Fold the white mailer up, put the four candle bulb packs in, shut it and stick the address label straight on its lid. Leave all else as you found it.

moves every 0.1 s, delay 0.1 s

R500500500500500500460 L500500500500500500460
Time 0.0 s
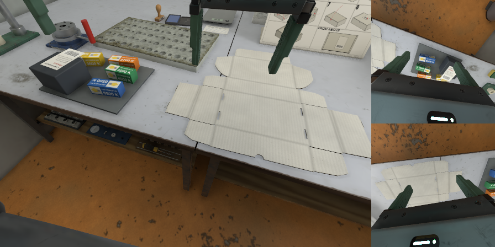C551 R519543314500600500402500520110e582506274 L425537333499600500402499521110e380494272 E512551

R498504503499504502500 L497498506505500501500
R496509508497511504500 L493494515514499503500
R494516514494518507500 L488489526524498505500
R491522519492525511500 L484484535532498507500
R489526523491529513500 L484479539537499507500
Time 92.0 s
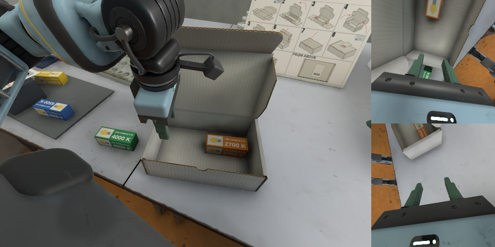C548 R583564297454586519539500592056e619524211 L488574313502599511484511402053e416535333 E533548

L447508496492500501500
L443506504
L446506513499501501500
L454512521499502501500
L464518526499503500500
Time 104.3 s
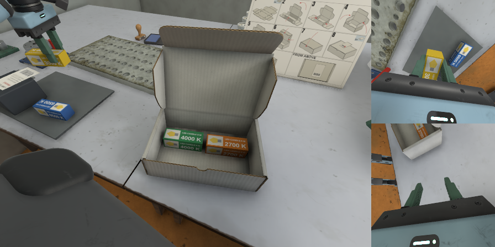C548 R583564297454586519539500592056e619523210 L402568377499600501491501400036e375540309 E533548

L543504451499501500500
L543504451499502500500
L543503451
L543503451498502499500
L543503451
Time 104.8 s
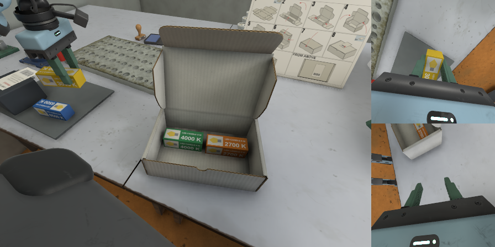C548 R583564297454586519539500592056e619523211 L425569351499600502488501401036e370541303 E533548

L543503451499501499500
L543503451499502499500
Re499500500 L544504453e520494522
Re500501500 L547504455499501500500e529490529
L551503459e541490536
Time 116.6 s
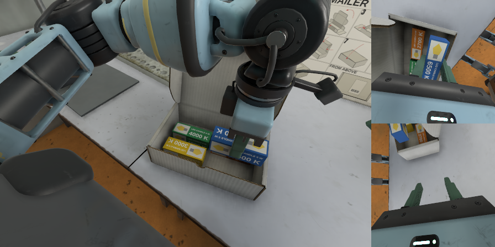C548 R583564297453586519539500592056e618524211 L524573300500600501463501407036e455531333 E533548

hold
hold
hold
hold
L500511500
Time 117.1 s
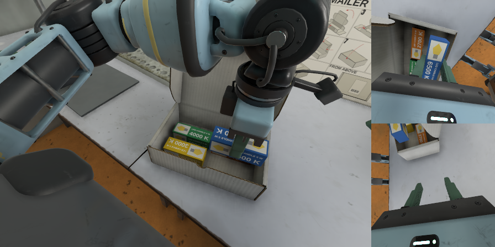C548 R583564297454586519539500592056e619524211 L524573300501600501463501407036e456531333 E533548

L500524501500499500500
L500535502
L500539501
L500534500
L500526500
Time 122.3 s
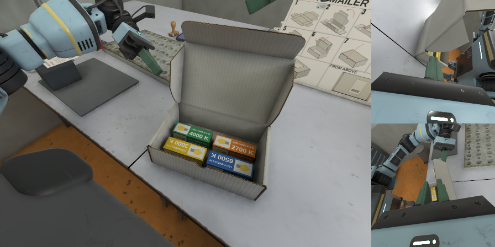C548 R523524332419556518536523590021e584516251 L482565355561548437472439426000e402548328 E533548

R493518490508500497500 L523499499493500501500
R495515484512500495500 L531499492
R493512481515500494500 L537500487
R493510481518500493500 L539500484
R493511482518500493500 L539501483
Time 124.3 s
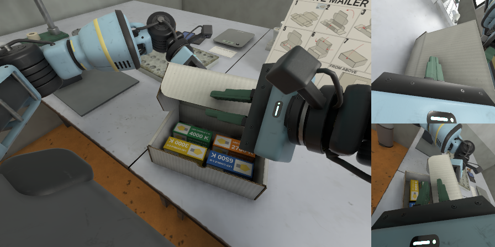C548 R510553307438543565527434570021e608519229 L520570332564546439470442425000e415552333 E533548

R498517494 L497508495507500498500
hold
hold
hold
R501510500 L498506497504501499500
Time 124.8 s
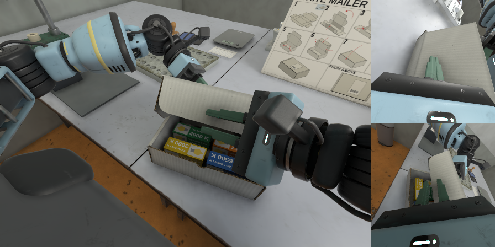C548 R509559304437542566527433569020e610529230 L519571330566549443468449420000e411552332 E533548

R499519495 L497507494509501498500
R498524493 L496508492511501497500
R499525494 L496509492512500497500
R499526494e501525501 L496509492512500496500
R499526494e501524500 L496509491512501496500
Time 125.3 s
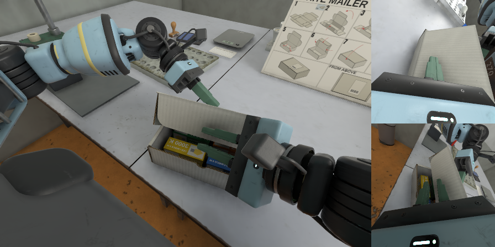C548 R507568300437542565527433569020e611540231 L518573328569553451466464413000e407551331 E533548

R498524493 L495509489512501496500
R498521493 L494509487513501496500
R498515492 L493512484515501496500
R498506492 L493516482514501496500
R500495492499502499500 L493517482509501498500
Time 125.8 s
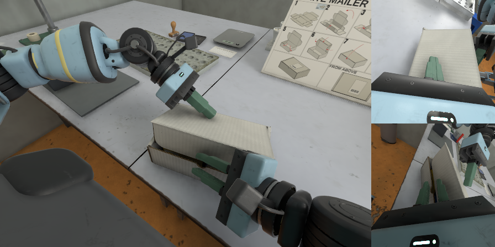C548 R505579294437543565527433569019e611552230 L515575322575556465464490407000e398551327 E533548

R502488493497503499500 L494515484505501500500
R508484493492504498500e501467500 L495510487
R514483494488506496500 L495508489
R515484495487506496500 L496507491
R513488496489505497500 L497506493
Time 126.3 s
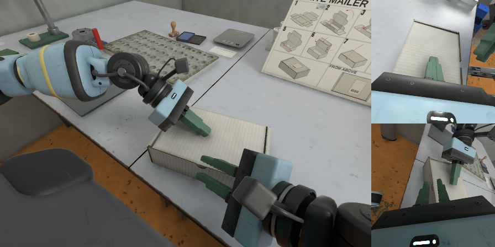C548 R508573289443551564529440574021e612541230 L512581314576557470463500407000e393551324 E533548

R508493498494503498500 L498507497
hold
hold
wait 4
R500501502
hold
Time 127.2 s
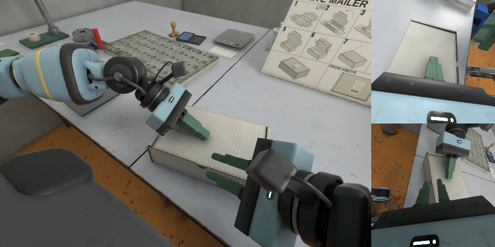C548 R511570288448559561531447579021e612532228 L511582312577556470463501407000e392552323 E533548

hold
hold
R515499500496502500500 L494495503500500502540
R531499501492503500500 L486483506500500502540
R548498501488505500500 L480474510501502503540
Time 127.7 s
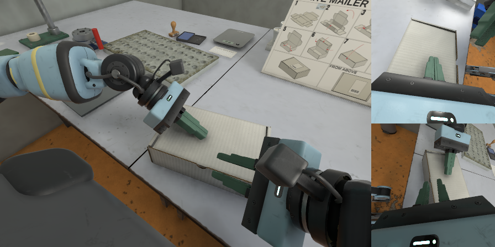C548 R516570288449562560533450580021e613531226 L509580313576557470463500407007e391551322 E533548

R560498500485506500500e517486455 L474477515501504507528e490486494
R567497501484507500500e515493455 L467488525502508513500e497487498
R569497500483507501500e511501463 L459498534504512519500
R569497500483506501500e508504471 L452505540504515523500
R569497500483506500500 L448507544504517526500
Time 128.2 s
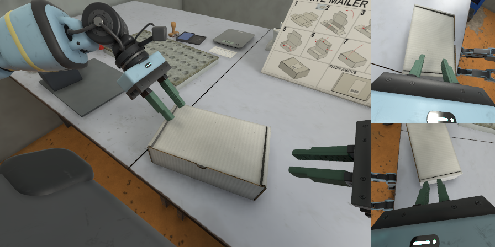C548 R549568288454576546543474586021e621527204 L491573326557574464451495413042e388545321 E533548

R567497499483506500500 L446508546505518528500
R563497499484506500500 L445507548506518528500e524490514
R549498499487505500500 L445507548505518528500e526489514
R533499500491504500500 L447506547505517528500e525484512
R516501500495502499500 L457504538504514523500e519475508
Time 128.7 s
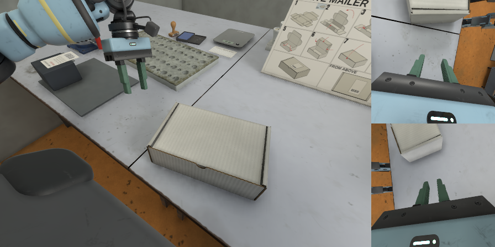C548 R581566288456585529552498585021e623528198 L462576351501592461434472431042e399541327 E533548

R506500500e499498502 L465501531504511518500e514471503
Re499497501 L469501527504510516500e514473502
L468502530504511517500e516477502
L459503539505513521500e520483504
L450502547506516525500e523488506
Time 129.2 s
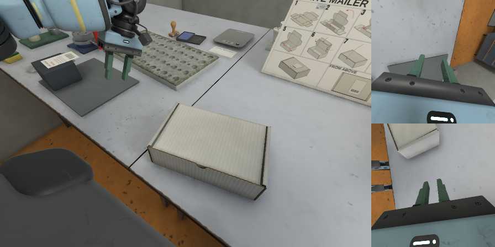C548 R584566288458587527553500585021e623528198 L443578369463588471433453443042e408528330 E533548

L446501551506517528500e522495505
L446499552506518528500
L447499552505518528500
L449498552506518528500
Re500500500 L454498548506517526500e508520505
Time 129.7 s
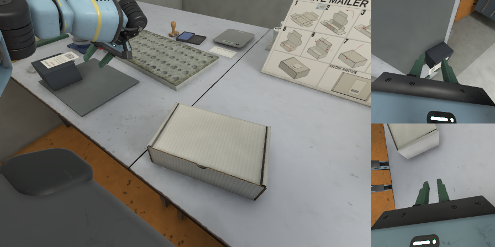C548 R584567288458587527553500585021e623528198 L414578396420559497448427456042e419527333 E533548

L460498542505515523500e503524504
L470499532503511517500e501522502
L481498521502508511500e499516502
L492499511501505506500
L498500504
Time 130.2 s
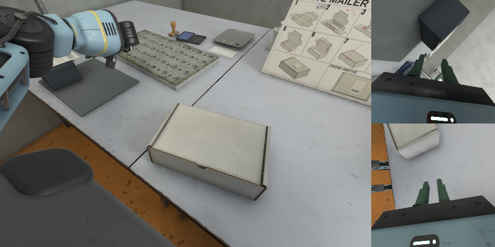C548 R584566288458587527553500585021e623527198 L398577413407531517464415461042e421538335 E533548

hold
hold
L489504501
L478507502
L473506503
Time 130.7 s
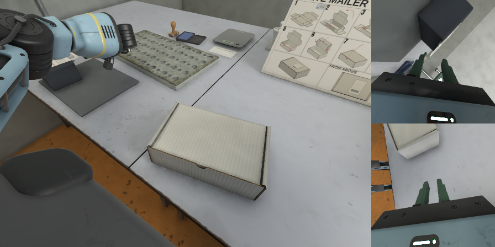C548 R584567288458587527553500585021e623527198 L394578413406530518465415461042e420539335 E533548

L476503503e488506497
L486501502501500500500e491507498
Le496504499
L500500500
R500500500
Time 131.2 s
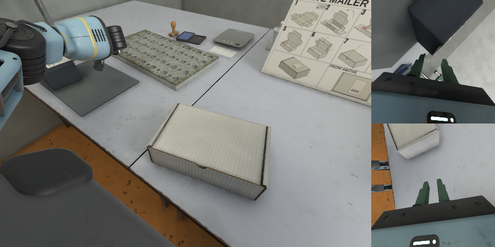C548 R584566288458587527553500585021e623527198 L386579414407530518465415460042e415541334 E533548

R500500500500500500480 L500500500500500500460
L500500500500500500460
L500500500500500500460
hold
hold
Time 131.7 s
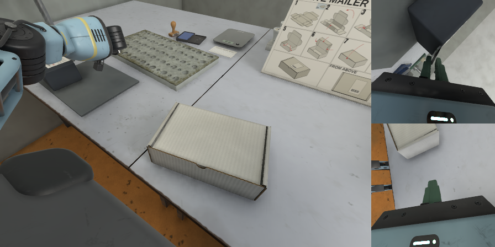C548 R584566288458587527553500585000e623527198 L386579414406530518465415460005e415541333 E533548

hold
L502504501
L502497501
L502488501499500500500
L503478501496500503500
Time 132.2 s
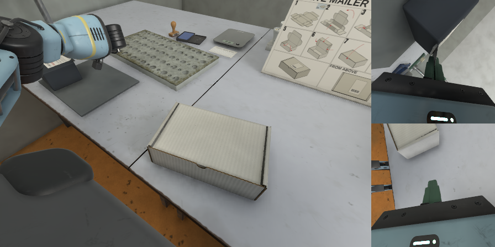C548 R584566288458587527553500585000e623527198 L386577414406530518466415461000e415540333 E533548

R500500500 L504473500493500506500
L505468499489500509500
L508465499486501509500
L514467498490501501500
L520472497496501491500
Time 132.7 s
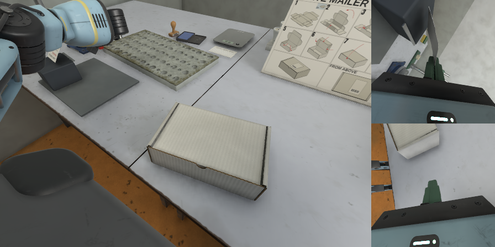C548 R584566288458587527553500585000e623527198 L390561414403521515476405478000e418535334 E533548

L532476496502502478500
L543477495506502467500
L554479493507503462500
L563483490506504462500
L567490486504503464500
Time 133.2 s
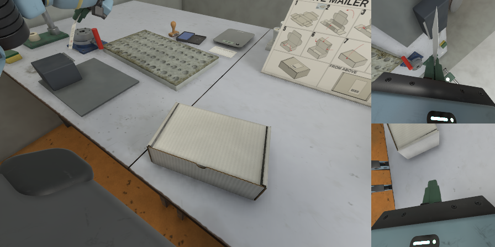C548 R584566288458587527553500585000e623527199 L412548411427565522431432475000e417523331 E533548

L568497483501502467500
L568505478497501470500
L567512473493499472500e503500501
L564518468490495475500
L561520465488490477500
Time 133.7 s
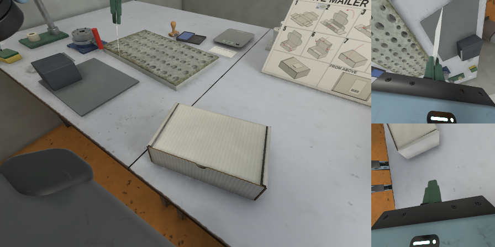C548 R584566288458587527553500585000e623527199 L449549399475595519405479477000e417519330 E533548

L560521463485484477500
L559519462483477478500
L558516460481471480500
L556512460478468482500
L552508459475466485500e502512503
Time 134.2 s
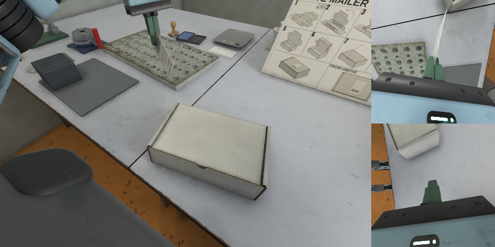C548 R584566288458587527553500585000e623527198 L481558378513599489418505442000e420526333 E533548

L548504458472466489500
L543500458470467492500
L540497459468468494500
L538495461466469496500
L536493462464470498500e495511501
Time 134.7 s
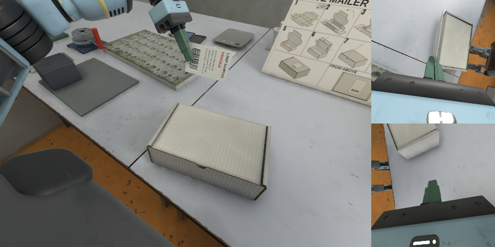C548 R584566288458587527553500585000e623527198 L505557355545579459465474410000e420532334 E533548

L533490464463473500500e494510500
L532488465462475502500e495510500
L532487466461477502500e496510500
R499500501 L533485465461478500500
R496501509497501496500 L536485462463481496500
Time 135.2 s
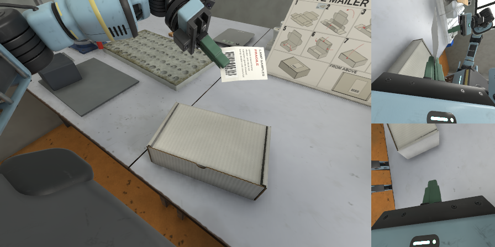C548 R584566288458587527553500585000e623528199 L523551336569545443504419441000e417538334 E533548

R493501519494503492500 L538488461468483492500
R488500532491504488500 L538495463475483489500
R484501541489505484500 L534506466483481490500
R482500545488506482500 L526519472490479495500
R483500541488506483500 L518529478494478500500
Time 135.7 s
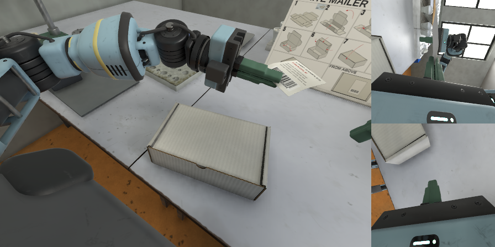C548 R578567303478596515558501581000e615520218 L542548315590508457501401484000e416548334 E533548

R486500532491505487500 L510530482490479504500
R491500522495503491500 L503526487484480507500
R497500510498501495500 L499520493482483507500e504483501
R499499503499500498500 L498514496484487506500e504492501
L499508498491493504500
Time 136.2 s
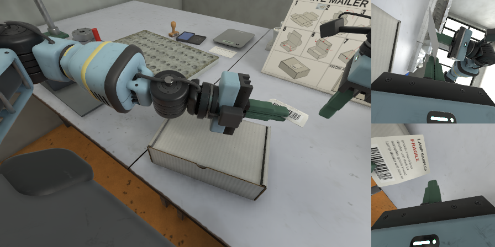C548 R573567316496600503563500578000e597515240 L546560308599510488512401510000e417542334 E533548

R500500500
L500500500
hold
hold
hold
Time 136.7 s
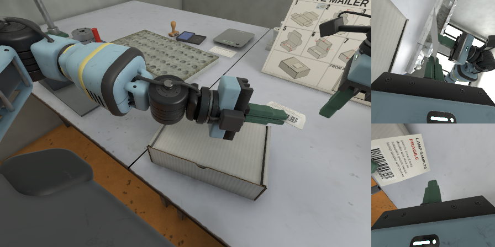C548 R573567316496600503563500578000e596515240 L545561308599512491513402516000e418540334 E533548

hold
hold
hold
B498499504
B494496517
B488492535
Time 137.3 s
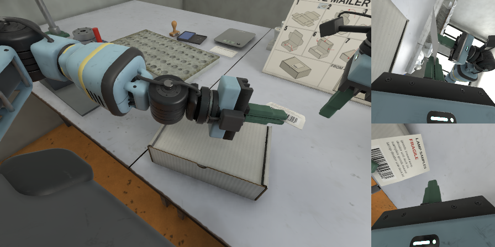C548 R573567316496600503563500578000e597515240 L545561308599512491514402516000e419540334 E533548

B482488550
B479485559
B478484563
R501500499 B479485561
B482487551
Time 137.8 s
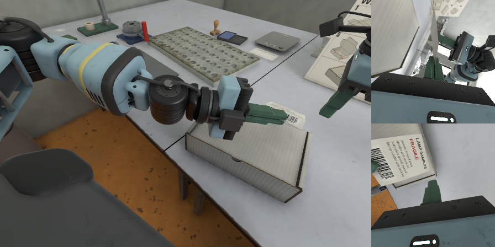C548 R573567316496600503563500578000e597515239 L545561308599512491513402516000e421540337 E533548

B487491537
B494495520
hold
hold
hold
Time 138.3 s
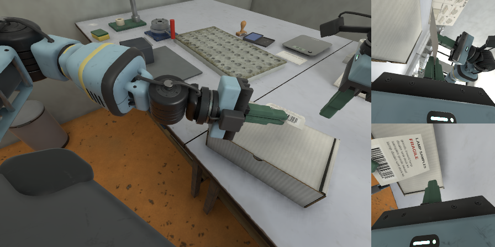C548 R573567315496600503563500578000e596515240 L545561308599512491514402516000e418540334 E533548

hold
hold
hold
R492505505 L500509498
R483510510 L499518497
